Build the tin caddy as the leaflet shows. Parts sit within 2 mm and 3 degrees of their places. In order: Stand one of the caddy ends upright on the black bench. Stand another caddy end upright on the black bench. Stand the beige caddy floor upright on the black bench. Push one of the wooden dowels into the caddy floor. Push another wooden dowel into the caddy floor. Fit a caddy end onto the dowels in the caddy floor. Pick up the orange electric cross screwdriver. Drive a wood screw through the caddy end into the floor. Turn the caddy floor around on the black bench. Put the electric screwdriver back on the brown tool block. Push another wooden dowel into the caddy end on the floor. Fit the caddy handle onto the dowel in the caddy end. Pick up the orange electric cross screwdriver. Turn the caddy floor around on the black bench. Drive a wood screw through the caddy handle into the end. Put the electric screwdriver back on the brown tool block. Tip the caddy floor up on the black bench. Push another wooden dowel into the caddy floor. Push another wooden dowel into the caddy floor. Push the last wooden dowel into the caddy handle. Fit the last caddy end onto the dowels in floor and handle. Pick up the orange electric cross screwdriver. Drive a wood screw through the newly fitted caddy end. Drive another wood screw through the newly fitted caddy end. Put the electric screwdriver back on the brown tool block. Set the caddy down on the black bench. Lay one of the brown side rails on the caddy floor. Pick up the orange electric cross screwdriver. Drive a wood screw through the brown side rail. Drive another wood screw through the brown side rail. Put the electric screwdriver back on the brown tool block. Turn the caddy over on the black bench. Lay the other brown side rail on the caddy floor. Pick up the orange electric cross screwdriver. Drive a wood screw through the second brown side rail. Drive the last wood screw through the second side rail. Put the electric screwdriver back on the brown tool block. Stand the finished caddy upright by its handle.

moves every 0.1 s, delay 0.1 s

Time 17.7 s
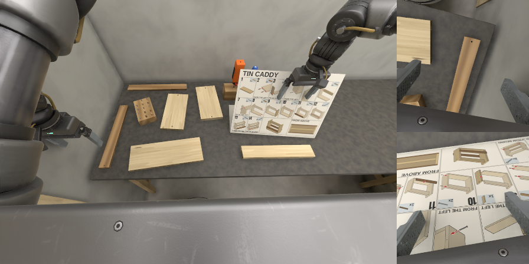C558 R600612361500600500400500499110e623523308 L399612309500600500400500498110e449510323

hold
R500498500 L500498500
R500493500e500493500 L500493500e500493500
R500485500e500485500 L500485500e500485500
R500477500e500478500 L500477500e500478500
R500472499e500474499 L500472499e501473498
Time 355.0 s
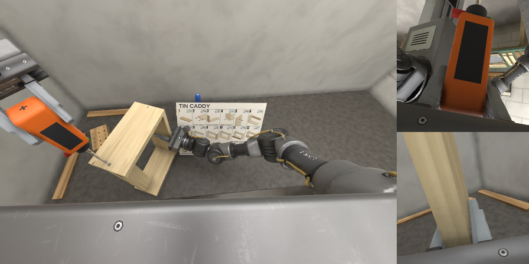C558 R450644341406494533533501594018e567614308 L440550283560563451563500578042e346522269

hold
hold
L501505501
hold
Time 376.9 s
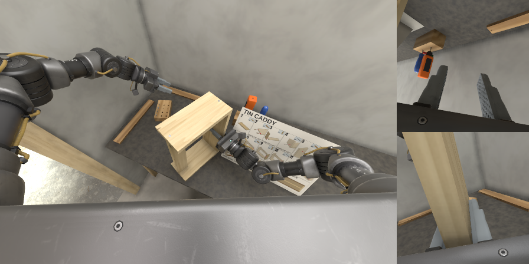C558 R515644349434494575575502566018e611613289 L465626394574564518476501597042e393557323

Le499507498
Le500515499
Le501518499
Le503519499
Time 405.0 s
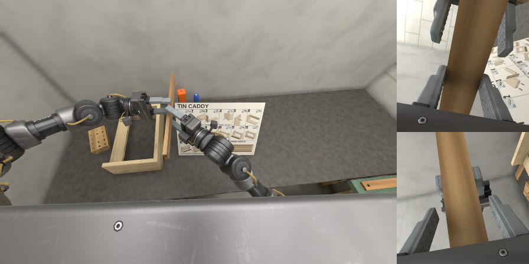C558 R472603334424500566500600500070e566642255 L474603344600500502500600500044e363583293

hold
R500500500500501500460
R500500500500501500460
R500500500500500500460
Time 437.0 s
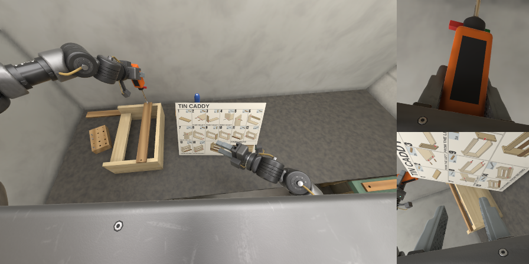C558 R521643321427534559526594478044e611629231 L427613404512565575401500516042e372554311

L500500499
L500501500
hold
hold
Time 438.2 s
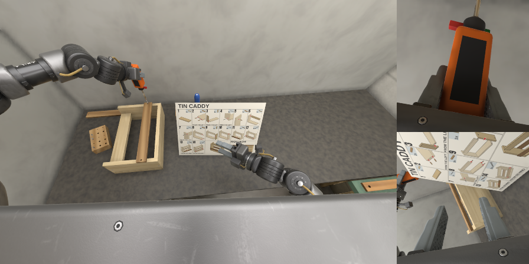C558 R520643321427534559526594478044e611629231 L427613404512564576401500515042e372555311

L500505500
hold
L500506500
L500506500499500499500
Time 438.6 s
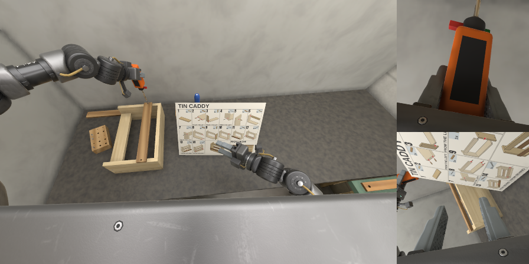C558 R520643321427534559526594478044e611629231 L427613405512564576401500515042e372555311

hold
L500507500
hold
hold
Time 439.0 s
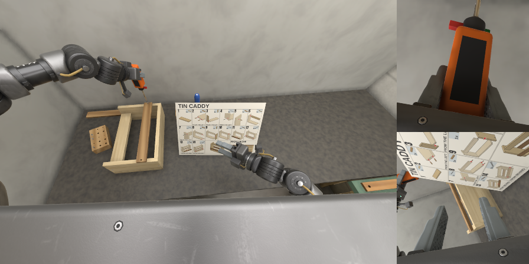C558 R520643321427534559526594478044e611629232 L427613405511564576401500515042e372555311

hold
hold
hold
hold
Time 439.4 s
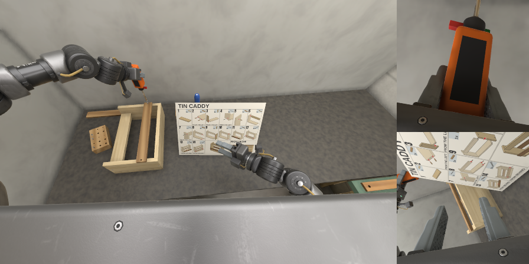C558 R520643321427534559526594478044e611629231 L427613405511564576401500515042e372555311

hold
hold
hold
L500507500
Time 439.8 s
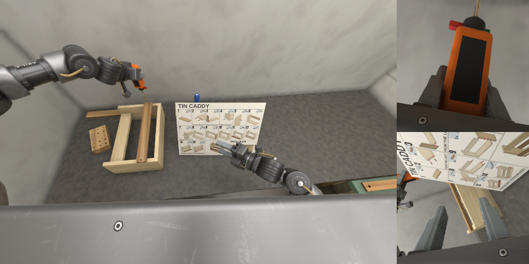C558 R520643321427534559526594478044e611629231 L427613405511564576401500515042e372555311

hold
hold
hold
L501507500
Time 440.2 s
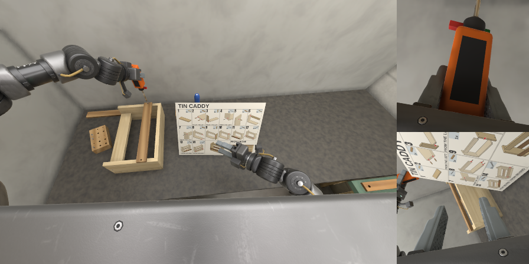C558 R520643321427534559526594478044e611629231 L427613405511564576401500515042e372555311

hold
L501508500
hold
hold
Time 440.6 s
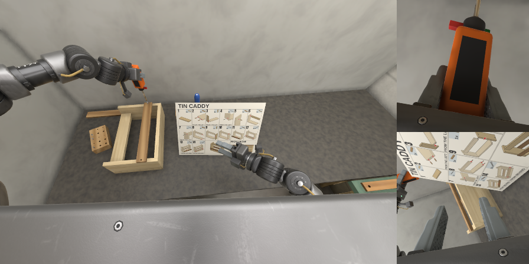C558 R520643321427534559526594478044e611629232 L427614405511564576401500515042e372555312

hold
hold
hold
hold
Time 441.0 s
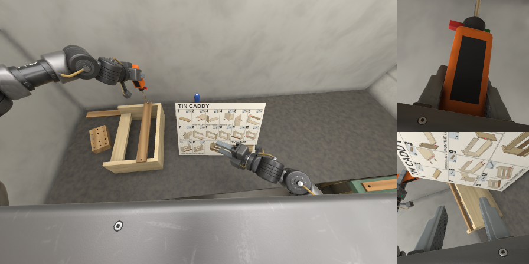C558 R520643321427534559526594478044e611629232 L427614405511564576401500515042e372555311

hold
hold
hold
L500508500
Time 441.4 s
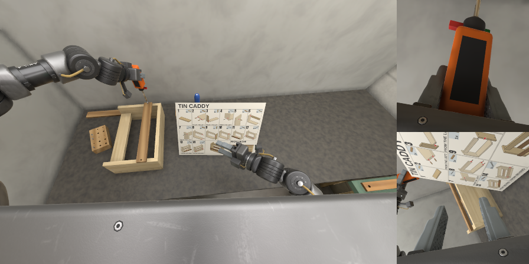C558 R520643321427534559526594478044e611629232 L427614405511564576401500515042e372555311

hold
hold
L501508500
hold
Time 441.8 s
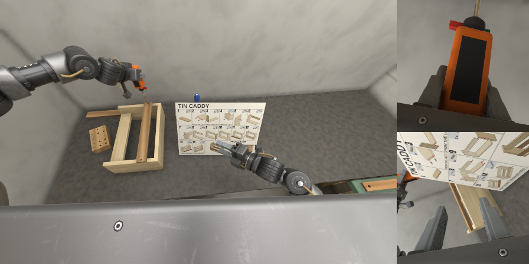C558 R520643321427534559526594478044e611629232 L427614405511564576401500515042e372556311

L501509500
hold
hold
L500509500
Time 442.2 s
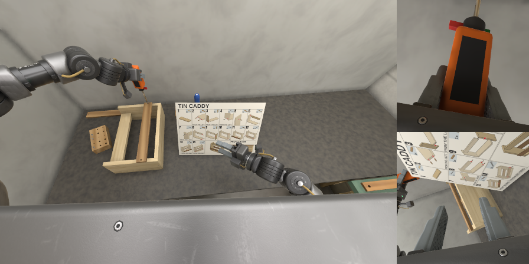C558 R520643321427534559526594478044e611629232 L427614405511564576401500515042e372556312

hold
hold
L501509500
L501510500
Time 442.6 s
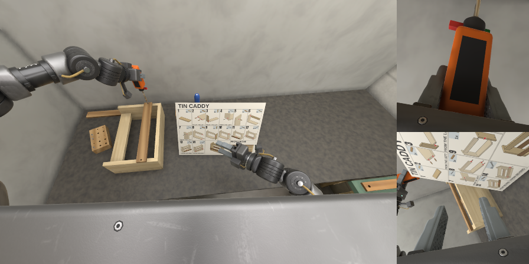C558 R520643321427534559526594478044e611629232 L427614405511564576401500515042e372556311

hold
hold
hold
L500510500
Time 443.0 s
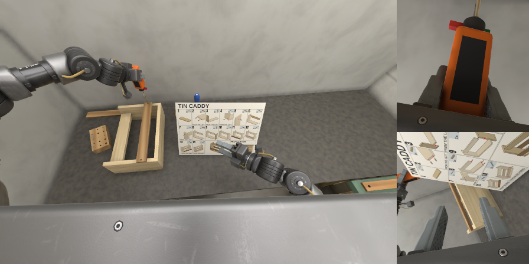C558 R520643321427534559526594478044e611629232 L427614405511564576401500514042e372556312

hold
L500510500
hold
L501511500
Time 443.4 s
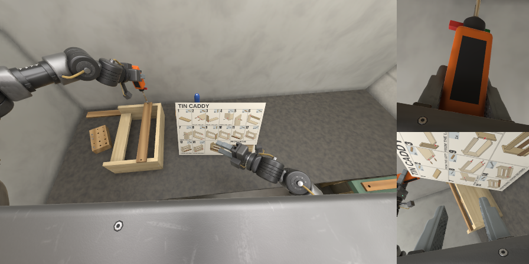C558 R520643321427534559526594478044e611629232 L427615405511564576401500514042e372556312

hold
hold
hold
hold
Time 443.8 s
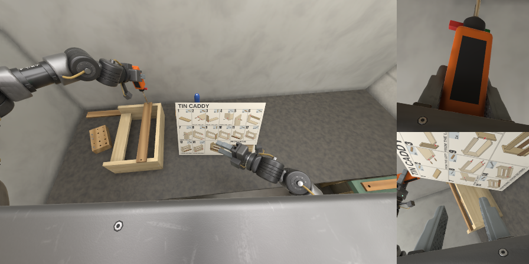C558 R520643321427534559526594478044e611629232 L427615405511564576401500514042e372556312

L500511500
hold
hold
L501511501
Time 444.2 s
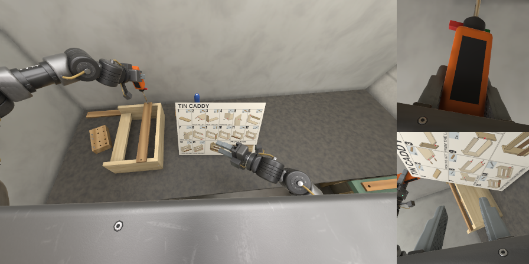C558 R520643321427534559526594478044e611629232 L427615405511564576401500514042e372557312

hold
L501512500
hold
hold
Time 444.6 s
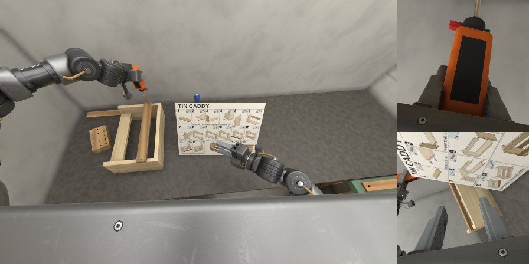C558 R520643321427534559526594478044e611629232 L427615405511564576401500514042e372557312

hold
L500512501
hold
hold
